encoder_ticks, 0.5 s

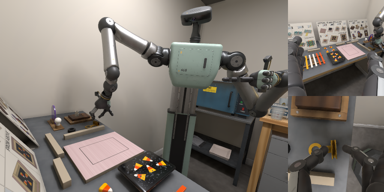R joints -45 127 -8 124 -54 -14 -15, 262 -554 52, -20 -42 -88, -90 43 0, 27, tips 0 -25 145, 23 100 132, 0 20 146, -23 101 131. L joints -5 32 28 143 -66 13 154, 424 137 346, 47 -88 -7, -88 -47 -5, 126, tips 0 76 145, 23 -74 147, 0 -74 147, -23 -74 147. Torso joints 822. Base. Camera 1000 -162 338, -98 -14 -17, -16 98 8
1532,3493,1955,3455,1433,1894,1872,27,0,-25,145,23,100,132,0,20,146,-23,101,131,1988,2415,2370,3673,1294,2194,3795,126,0,76,145,23,-74,147,0,-74,147,-23,-74,147,822,0,0,2048

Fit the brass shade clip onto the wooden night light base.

1438,3500,2002,3419,1458,1873,1890,28,0,-24,145,23,103,128,0,21,146,-23,103,129,1988,2415,2370,3674,1294,2194,3796,126,0,76,145,23,-74,147,0,-74,147,-23,-74,147,822,0,0,2048
